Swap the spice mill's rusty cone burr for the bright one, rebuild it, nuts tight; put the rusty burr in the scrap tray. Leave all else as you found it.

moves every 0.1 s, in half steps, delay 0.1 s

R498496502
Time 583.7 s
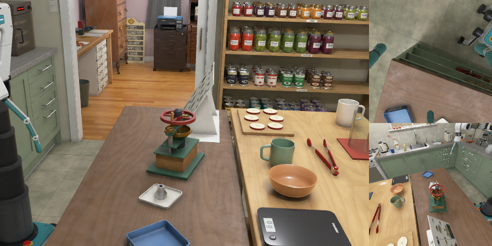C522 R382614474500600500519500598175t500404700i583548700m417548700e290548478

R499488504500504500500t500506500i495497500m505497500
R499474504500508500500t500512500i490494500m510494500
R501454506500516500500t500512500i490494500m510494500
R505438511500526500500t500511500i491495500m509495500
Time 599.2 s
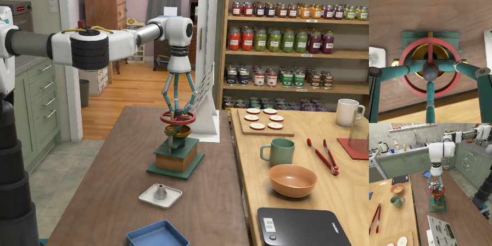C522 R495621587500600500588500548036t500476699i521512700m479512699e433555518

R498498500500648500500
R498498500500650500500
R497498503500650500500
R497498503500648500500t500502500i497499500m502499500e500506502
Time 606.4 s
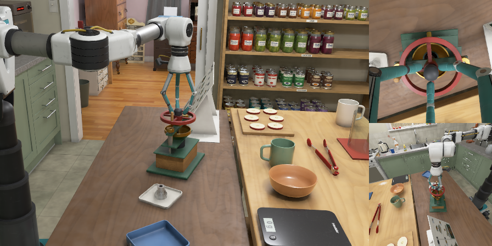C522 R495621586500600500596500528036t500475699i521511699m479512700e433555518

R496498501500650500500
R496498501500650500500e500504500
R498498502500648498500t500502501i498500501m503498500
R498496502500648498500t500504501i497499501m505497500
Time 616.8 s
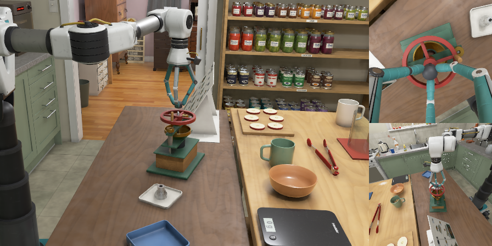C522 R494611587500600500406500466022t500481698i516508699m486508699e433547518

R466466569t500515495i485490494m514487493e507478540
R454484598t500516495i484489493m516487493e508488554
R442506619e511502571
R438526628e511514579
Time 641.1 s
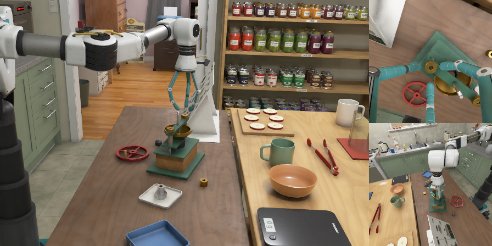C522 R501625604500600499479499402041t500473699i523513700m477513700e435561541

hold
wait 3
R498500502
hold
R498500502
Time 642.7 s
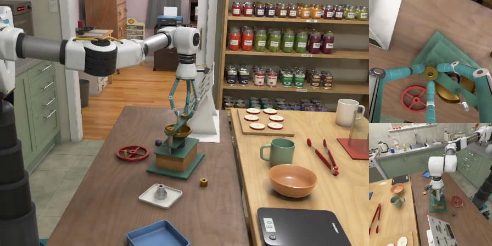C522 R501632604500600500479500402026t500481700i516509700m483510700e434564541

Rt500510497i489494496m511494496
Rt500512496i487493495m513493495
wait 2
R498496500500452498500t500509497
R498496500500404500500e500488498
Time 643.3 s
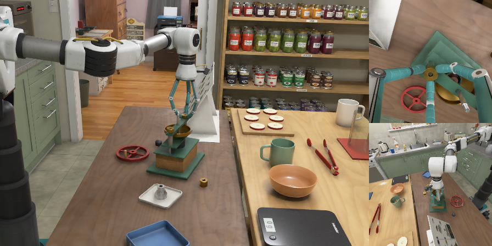C522 R501632604500600500480500402022t500483699i514509699m484509699e434565541

R498496500500368500500
R496496501500356500500i490492496m514495496
R496496501500352500500t500511497i489491495m515495495e502488500
R498496500500352500500t500512496i486490494m517494494
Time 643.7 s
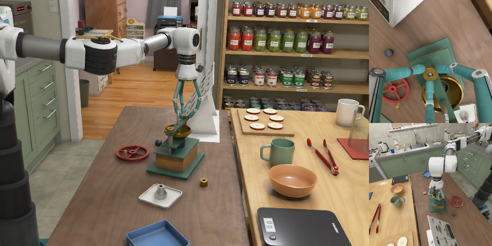C522 R501632604500600500551500414022t500483699i514509699m484508699e435563540

R498496500500352500500t500514495i484489493m519492493
R498496500500352500500t500515495i482489493m519492493e500490500
R498496500500352500500
R498496500500352500500
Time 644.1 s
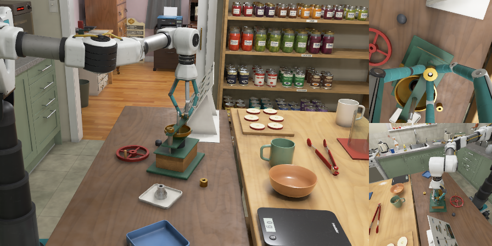C522 R501632604500600500599500483021t500483699i514508699m485508698e435561540

R498496502500352500500e501490506
R498496502500352500500
R498496502500352500500
R498496502500352500500e502492508
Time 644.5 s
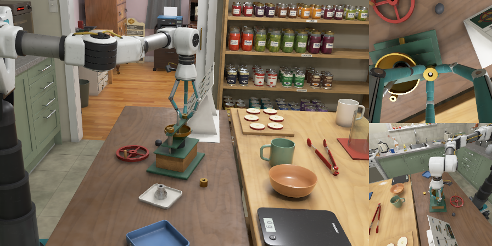C522 R501632604500600500577500564021t500483699i515508699m485508698e435560539

R498496502500352500500
R498496502500350500500
R498498502500350498500e501494504
R498498502500352498500
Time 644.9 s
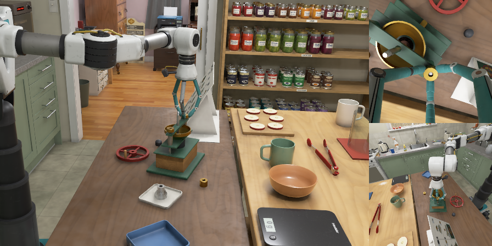C522 R501632604500600500501500600021t500483699i515508699m485508698e435559539

R498496502500352498500
R498498502498352500500e500492510
R498498502498352500500
R497496503500352500500
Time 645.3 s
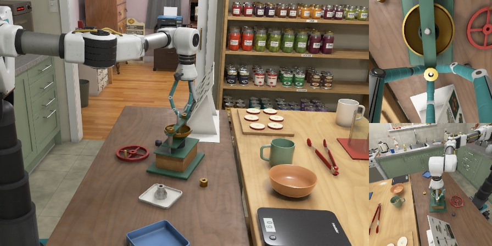C522 R502632604500600500425500566021t500484698i515509699m485509698e435557540

R497496503500352500500t500513496i481488492m519492493
R497498503500350500500e498494500
R497498503500350498500
R496496501500358498500t500510497i486491494m515494495
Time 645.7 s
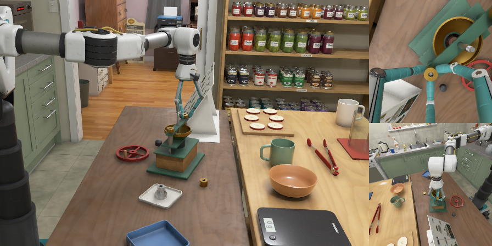C522 R502632604500600500401500485021t500484698i514509699m485509698e435556540

R496498501500398500500t500503499i495497498m505498498
R498498500500442500500t500499500i501500500m499500500
Rt500499500i501501500m499501500
Rt500498500i502501500m500501500
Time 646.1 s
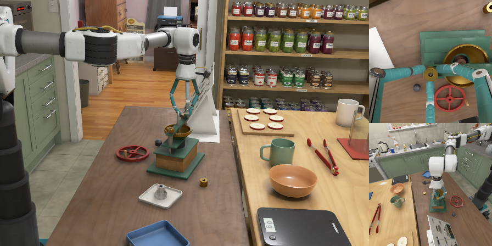C522 R502632604500600500424500435024t500482699i515510699m482509699e435557540

Rt500498500i502501500m499502500
Rt500495500i505502500m497503500
Rt500495500m496504500
Ri504501500m497502500
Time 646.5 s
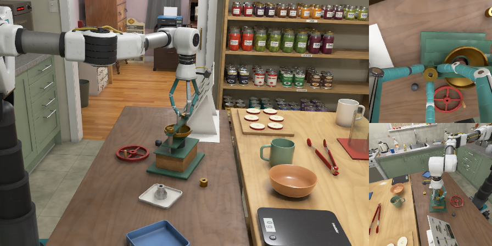C522 R502632604500600500425500434032t500478699i519512699m480511699e435557539

R497496503500526500500t500498501
R497496503500572500500e498496502
R497498503500614500500
R497498503500636500500m500500501
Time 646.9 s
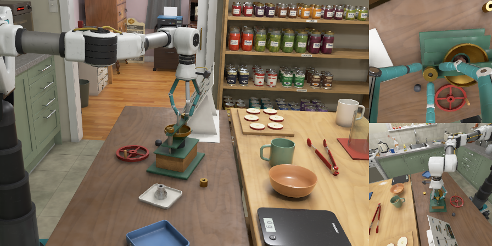C522 R502632604500600500412500453038t500475700i522512699m478513699e435556539

R497498503500644500500
R496498501500646500500e501504506
R496498501500648500500
R496496501500648500500
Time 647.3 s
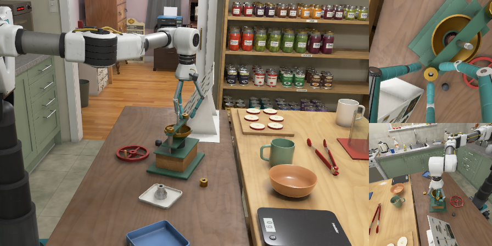C522 R501632604500600500410500543038t500475700i522512699m478513700e435557539

R496496501500648500500e501506506
R498496500500648500500
R498498502500648500500
R497498503500648500500e499504504
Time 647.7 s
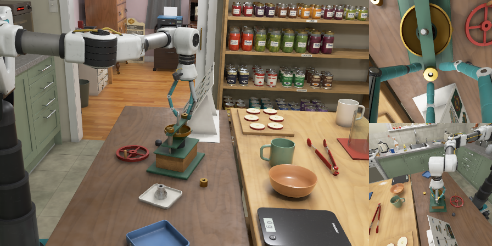C522 R502632604500600500464500593038t500475700i522512699m478513700e435558539

R497498503500648500500
R497498503500648500500
R496498501500648500500e501504506
R496498501500648500500
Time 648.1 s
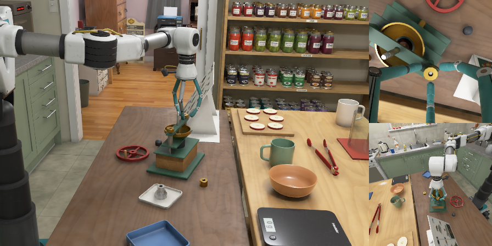C522 R501632604500600500557500582038t500475700i522512699m478513700e435559539

R496496501500648500500
R497496503500648500500
R497498503500648500500e500508508
R497498503500648500500
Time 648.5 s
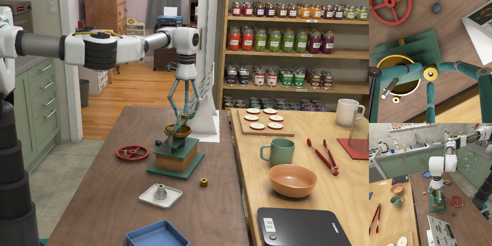C522 R501632604500600500598500520038t500475700i522512699m478513700e435560540

R498496500500648498500
R496498501500648500500e499510504
R496498501500648500500t500506500i496498501m505497500
R496498501500648500500
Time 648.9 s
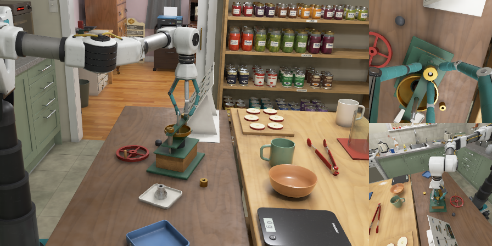C522 R501632604500600500579500439037t500475700i522512699m478513700e435562540

R497498503500648498500t500506500i496498501m505497500e499510504
R497498503500648498500t500502499i498499499m502499499
R498496502500620498500t500506498i493496497m507496497
R498498500500572500500t500512496i484491494m515491494
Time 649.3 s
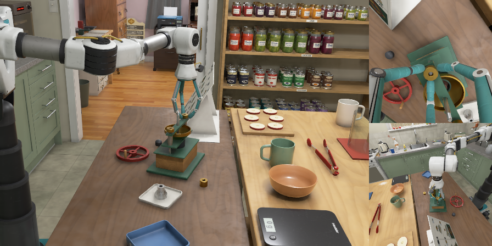C522 R501632604500600500505500400025t500481699i517510699m484510699e434564540

R498498500500504500500t500518494i479488492m521487492
R496496501500436500500m520486492e502490502
R496496501500388500500t500514496i484491495m516488494
R496496501500362500500t500511497i489492496m513491495
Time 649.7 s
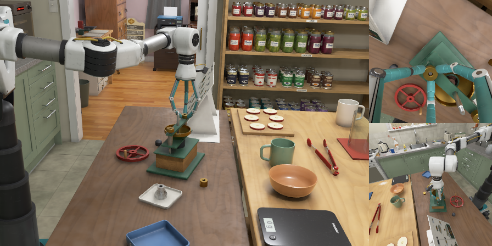C522 R501632604500600500507500400021t500483699i514509698m485509699e434563540

R497496503500354500500i489491496e500490502
R497496503500352500500t500512496i488490495m515491494
R496496501500352500500t500514495i486489494m517490493e503488503
R496496501500352500500t500516495i484488493m519488493
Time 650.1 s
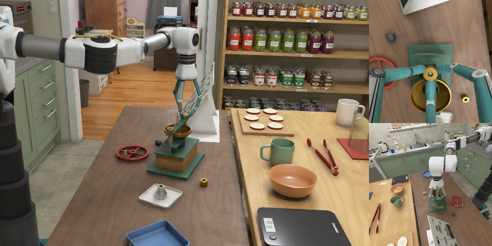C522 R501632604500600500579500439021t500483699i514509699m485509699e435562540

R496496501500352500500i483487493m520487492
R496496501500352500500t500516495e500490502
R496496501500352500500
R496496501498352500500
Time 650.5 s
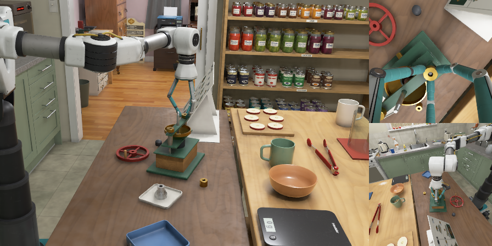C522 R501632604500600500598500520021t500483699i514509699m485509699e435560539

R496496501498352500500e499492506
R496496501500352500500
R496496501500352500500e500490502
R496496501500352500500i483486493
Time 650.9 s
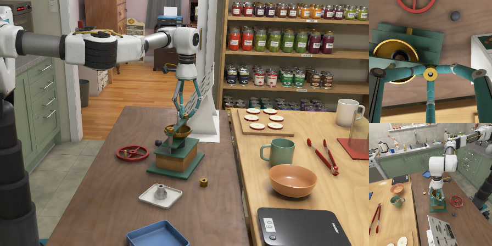C522 R501632604500600500548500588021t500483699i514509699m485509699e435559539

R496496501500352500500
R496496501500352500500e501492506
R496496501500352500500
R496496501500352498500i484485493
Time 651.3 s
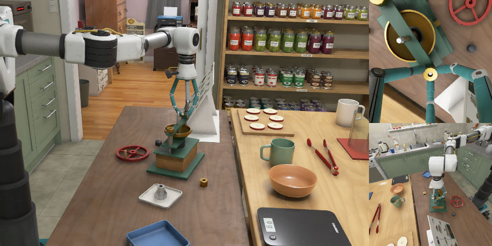C522 R501632604500600500465500594021t500483699i514509699m485509699e435557539

R496496501500352498500
R498496500500352498500e504494507
R498496500498352500500
R498496502498352500500
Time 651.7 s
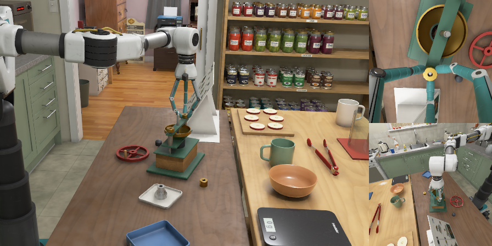C522 R501632604500600500406500534021t500483699i514509699m485509699e435557539

R497498503500352500500e499496504
R496498501500352500500
R496496501500376500500t500508498i492492497m510493497
R497498503500420500500t500501500i500501500m500500501
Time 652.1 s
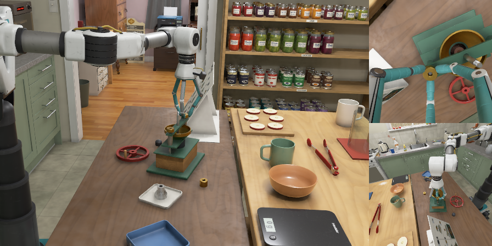C522 R501632604500600500417500444021t500483699i514509699m485508699e435556539

R497498503500462500500t500499500i501501500m499501500
Rt500499500i501501500
Rt500498499i502500499m499501499
Rt500498500i503500500m498502500
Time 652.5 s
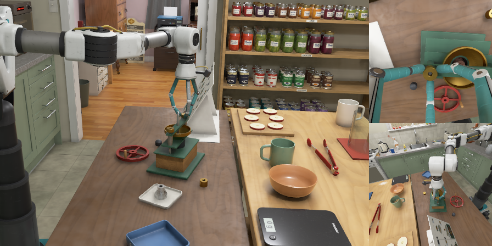C522 R501631604500600500428500431025t500481699i515511699m483509699e435556539

Rt500495500i506502500m496503500
Rm496502500
hold
R498496500500530500500t500499500
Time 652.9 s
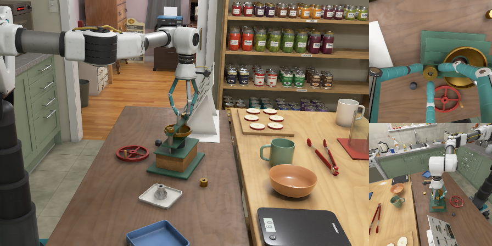C522 R501632604500600500428500431036t500476699i521513699m479512699e435556539

R498496500500576500500m499501500e498498500
R498498500500618498500
R497498503500640498500
R497498503500646500500e499506504
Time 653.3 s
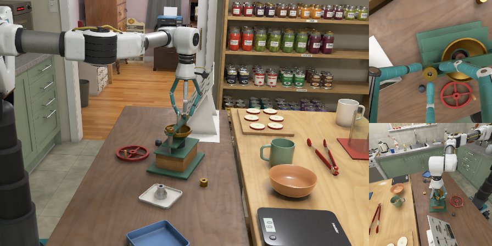C522 R501631604500600500405500469037t500475699i522513699m478513699e435556539

R497498503500648500500
R498498500500648500500
R497498503500648500500e502502508
R497496503500648500500
